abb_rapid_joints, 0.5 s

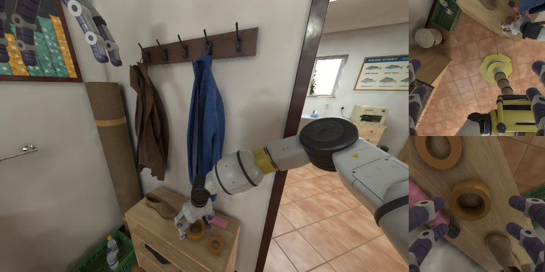R joints 108 4 -129 91 -83 43 142, 731 49 107, 22 14 -97, -51 86 0, 120, tips 29 -73 235, 29 73 234, -29 73 234, -29 -72 234. L joints 165 17 -146 60 -25 115 -69, 565 355 928, 0 0 -100, 0 -100 0, 202, tips 29 117 235, 29 -117 234, -29 -117 234, -29 117 234. Torso joints 567. Camera 164 -2 853, 94 -1 -34, -1 -100 0
T_ROB_R: MoveAbsJ [108.0,3.7,-129.2,90.7,-82.8,43.5,142.4], vmax, fine, tool0;
T_ROB_R: g_MoveTo 119.7;
T_ROB_R: Set_thumb [29.5,-72.7,234.5];
T_ROB_R: Set_index [29.5,72.6,234.5];
T_ROB_R: Set_middle [-29.5,72.5,234.5];
T_ROB_R: Set_ring [-29.5,-72.3,234.3];
T_ROB_L: MoveAbsJ [165.5,17.2,-145.5,59.8,-24.8,115.2,-69.4], vmax, fine, tool0;
T_ROB_L: g_MoveTo 201.7;
T_ROB_L: Set_thumb [29.5,116.8,234.5];
T_ROB_L: Set_index [29.5,-116.9,234.5];
T_ROB_L: Set_middle [-29.5,-116.9,234.5];
T_ROB_L: Set_ring [-29.5,116.9,234.5];
Set_torso [567.3];

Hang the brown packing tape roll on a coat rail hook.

T_ROB_R: MoveAbsJ [107.8,3.6,-129.8,90.8,-84.2,42.3,143.4], vmax, fine, tool0;
T_ROB_R: g_MoveTo 118.9;
T_ROB_R: Set_thumb [29.5,-71.7,234.5];
T_ROB_R: Set_index [29.5,72.4,234.3];
T_ROB_R: Set_middle [-29.5,71.5,234.5];
T_ROB_R: Set_ring [-29.5,-70.3,234.3];
